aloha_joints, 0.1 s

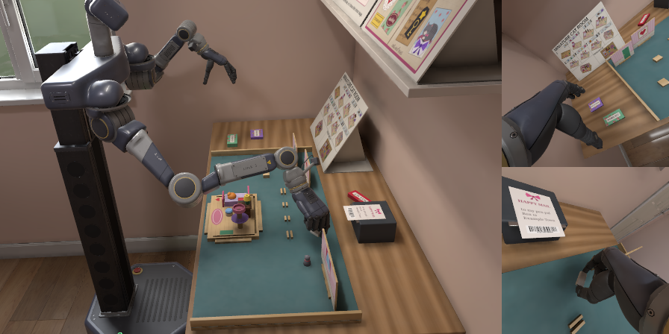R joints 29 59 -52 54 10 -79 63, 664 -354 856, 0 0 -100, 64 -77 0, 17, tips 15 24 124, 15 69 126, 7 44 66, -10 41 60, -22 40 54. L joints 91 77 -49 119 83 -98 19, 367 368 1091, 0 0 -100, -100 0 0, 96, tips 15 12 123, 21 -106 124, 4 -106 125, -13 -107 122, -28 -104 102. Torso joints 560. Base. Camera 479 -1437 1697, 0 87 -49, 100 -2 -4
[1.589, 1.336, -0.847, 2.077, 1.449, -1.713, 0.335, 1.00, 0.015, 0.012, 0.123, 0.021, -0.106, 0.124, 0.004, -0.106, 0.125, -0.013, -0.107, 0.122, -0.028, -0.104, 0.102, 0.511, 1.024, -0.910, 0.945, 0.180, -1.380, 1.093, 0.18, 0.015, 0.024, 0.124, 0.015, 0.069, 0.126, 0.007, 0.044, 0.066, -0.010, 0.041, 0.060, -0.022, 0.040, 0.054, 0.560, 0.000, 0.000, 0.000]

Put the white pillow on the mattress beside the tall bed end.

[1.589, 1.335, -0.847, 2.077, 1.449, -1.714, 0.335, 1.00, 0.015, 0.012, 0.123, 0.021, -0.106, 0.124, 0.004, -0.106, 0.125, -0.013, -0.107, 0.122, -0.028, -0.104, 0.102, 0.520, 1.017, -0.913, 0.964, 0.183, -1.380, 1.079, 0.02, 0.016, 0.030, 0.123, 0.016, 0.063, 0.124, 0.007, 0.044, 0.066, -0.010, 0.041, 0.059, -0.021, 0.040, 0.055, 0.560, 0.000, 0.000, 0.000]
